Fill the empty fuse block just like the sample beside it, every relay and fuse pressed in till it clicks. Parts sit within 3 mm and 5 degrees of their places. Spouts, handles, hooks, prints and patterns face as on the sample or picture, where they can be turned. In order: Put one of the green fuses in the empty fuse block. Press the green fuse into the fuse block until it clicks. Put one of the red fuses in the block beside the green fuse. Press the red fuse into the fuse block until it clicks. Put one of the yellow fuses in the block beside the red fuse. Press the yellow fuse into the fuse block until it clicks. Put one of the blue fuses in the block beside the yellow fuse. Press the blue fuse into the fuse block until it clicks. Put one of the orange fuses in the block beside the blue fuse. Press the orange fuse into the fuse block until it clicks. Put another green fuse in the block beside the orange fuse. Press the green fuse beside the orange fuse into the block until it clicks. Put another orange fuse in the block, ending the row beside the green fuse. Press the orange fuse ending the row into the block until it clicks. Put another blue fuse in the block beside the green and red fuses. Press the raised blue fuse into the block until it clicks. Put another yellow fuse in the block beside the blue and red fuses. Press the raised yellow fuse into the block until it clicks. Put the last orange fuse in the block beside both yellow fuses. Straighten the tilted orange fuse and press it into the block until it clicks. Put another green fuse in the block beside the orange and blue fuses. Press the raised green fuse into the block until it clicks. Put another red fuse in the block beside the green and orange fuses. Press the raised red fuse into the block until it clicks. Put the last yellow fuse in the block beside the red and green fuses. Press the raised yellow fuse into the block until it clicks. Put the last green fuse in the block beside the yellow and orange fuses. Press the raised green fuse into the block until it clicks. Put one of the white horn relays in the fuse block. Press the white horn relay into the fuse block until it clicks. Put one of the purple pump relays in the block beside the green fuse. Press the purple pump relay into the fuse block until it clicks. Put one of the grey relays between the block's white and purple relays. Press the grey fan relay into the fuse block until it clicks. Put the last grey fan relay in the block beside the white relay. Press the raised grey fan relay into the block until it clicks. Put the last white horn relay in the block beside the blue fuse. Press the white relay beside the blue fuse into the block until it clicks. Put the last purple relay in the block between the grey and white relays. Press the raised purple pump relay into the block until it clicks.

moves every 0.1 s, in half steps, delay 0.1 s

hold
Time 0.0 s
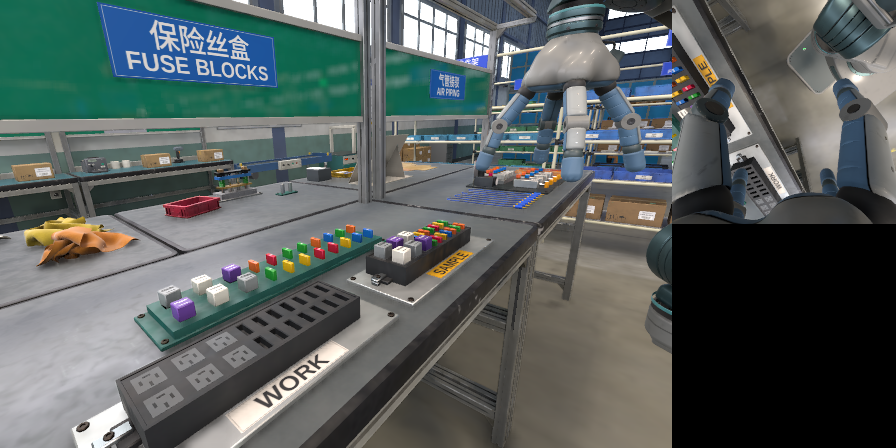C517 R577515366500600500463500407160t500407658i593500658m500593658r407500658e637487352

Ri503500499r497500499
Ri511500495r489500495
Ri518500490r482500490
Ri521500487r479500487
hold
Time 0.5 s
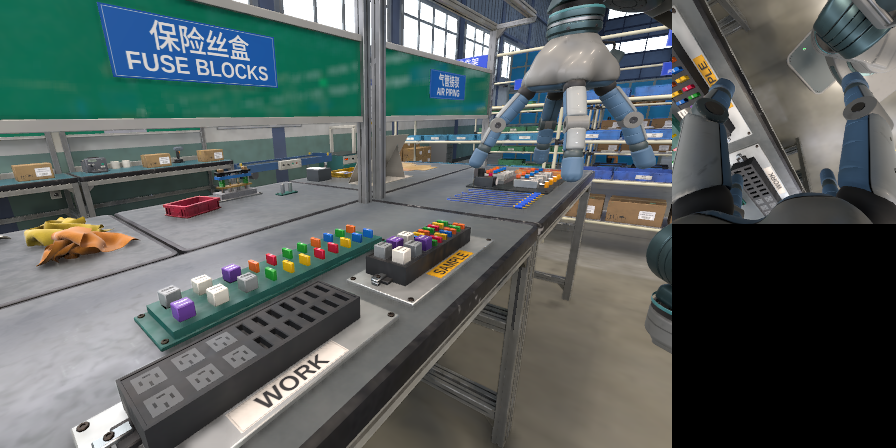C517 R577515366500600500463500407160t500407658i606500651m500593658r394500651e637487352

Ri512500491r488500491
Ri509500493r491500493
Ri507500494r493500494
hold
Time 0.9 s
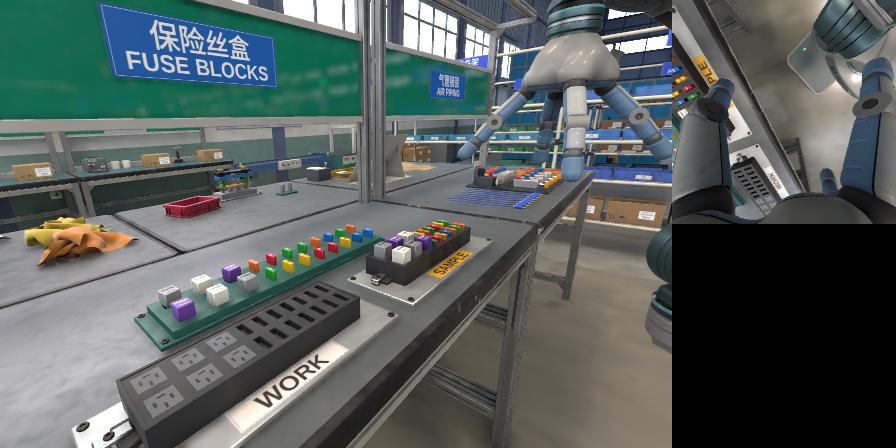C517 R577515366500600500463500407160t500407658i622500640m500593658r378500640e637487352

R500494500
R500482500e500482500
R500466500e500464500
R500452500e498454499
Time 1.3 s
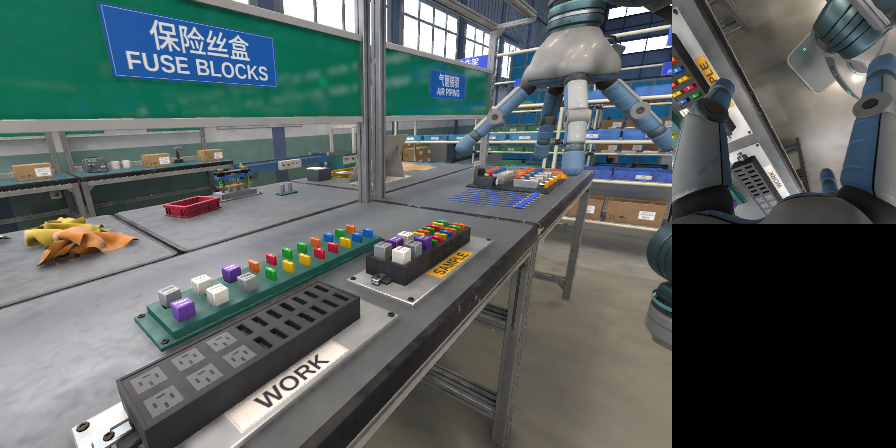C517 R577513366500600500463500407160t500407658i624500638m500593658r376500638e637486352

R500446500e494456500
R498450499e496458501
R500458500e500458500
R502460501e502458501
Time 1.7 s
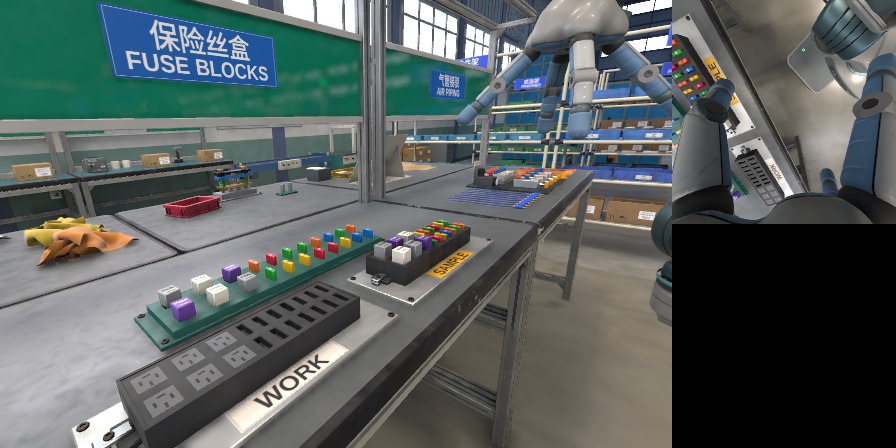C517 R577502366500600500463500407160t500407658i624500638m500593658r376500638e636477352

R500464500e504458499
R500476500e509462499
hold
hold
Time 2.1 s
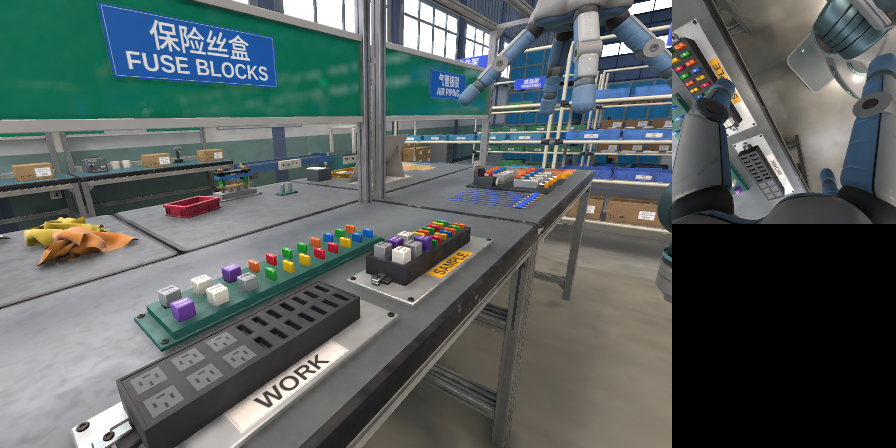C517 R577496366500600500463500407160t500407658i624500638m500593658r376500638e638467352

hold
hold
hold
B503500501
B514500505
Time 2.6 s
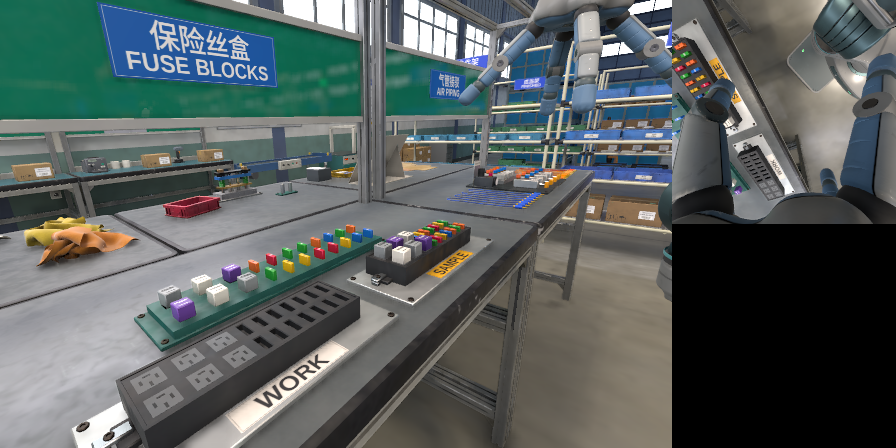C517 R577496366500600500463500407160t500407658i624500638m500593658r376500638e637467352

B529500511
B542501517
B551501520
B554501520
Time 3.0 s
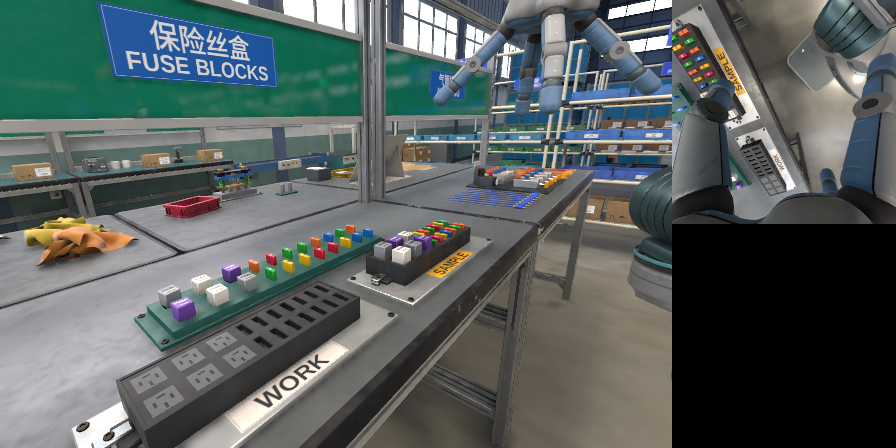C517 R561496368500600500467500406160t500407658i624500638m500593658r376500638e619467357

B551501518
B542501516
B529500510
B514500503
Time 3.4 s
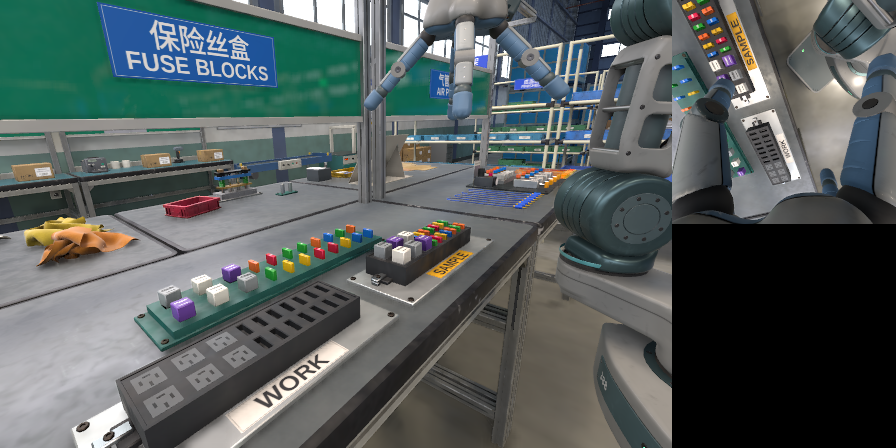C517 R538496370500600500472500404160t500407658i624500638m500593658r376500638e599467362

B506500494
B509500480
B517499463
B525499448
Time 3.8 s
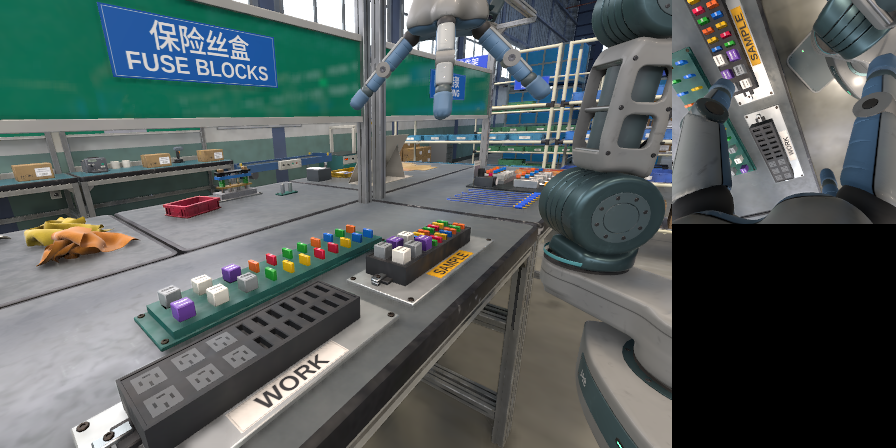C517 R537495374500600500468500405160t500407658i624500638m500593658r376500638e597467364

R499500504 B530498439
B532498434
B533498433
B533498436
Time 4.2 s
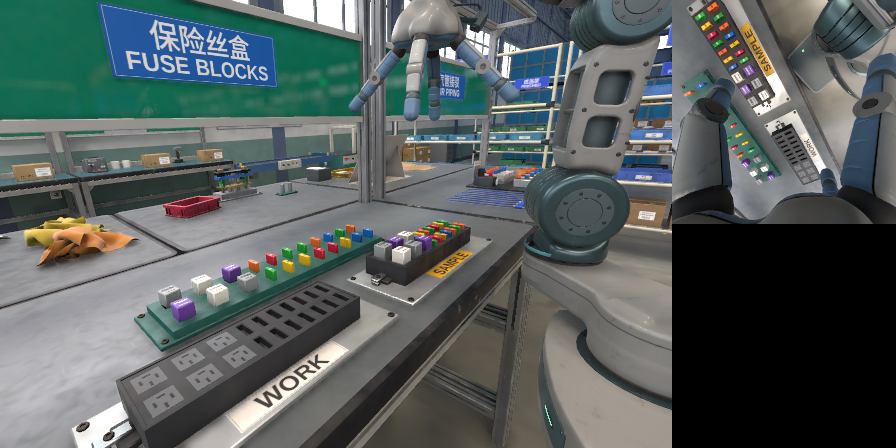C517 R536496391500600500453500412160t500407658i624500638m500593658r376500638e594467370

B530498441
B524499451
B517499466
B510500481
